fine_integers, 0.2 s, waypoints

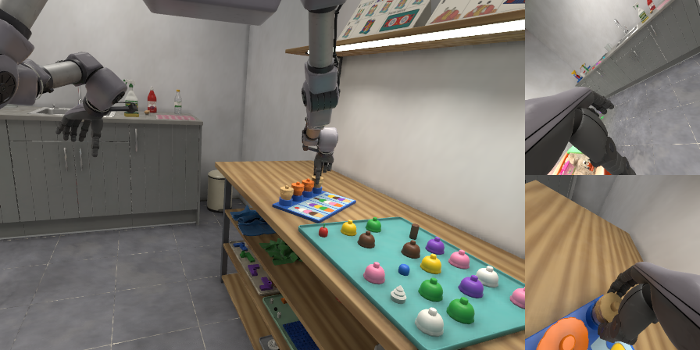R 555 -487 850, 0 0 -100, 94 -34 0, 45, tips 14 14 124, 23 73 126, 5 73 126, -12 41 59, -27 38 54. L 312 333 1008, 9 21 -97, -76 -61 -21, 96, tips 15 12 123, 26 -105 124, 5 -106 125, -16 -106 122, -40 -102 103. Base. Camera -678 14 1211, 94 -20 -27, -19 -98 8
55457,-48737,85023,-25741,-18006,-68,4476,1390,1361,12395,2286,7350,12559,500,7325,12556,-1154,4110,5945,-2732,3845,5442,31219,33335,100807,-26294,12384,144,9600,1502,1199,12309,2592,-10542,12444,500,-10619,12530,-1612,-10633,12168,-3972,-10202,10319,0,0,0

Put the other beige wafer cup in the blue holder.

55458,-48725,84801,-25748,-17998,-49,2972,1460,1970,12346,2295,7028,12519,500,6998,12527,-1152,4112,5935,-2708,3852,5435,31193,33332,100802,-26297,12386,150,9600,1500,1194,12310,2592,-10540,12445,500,-10616,12531,-1611,-10633,12168,-3972,-10201,10319,7,9,-2
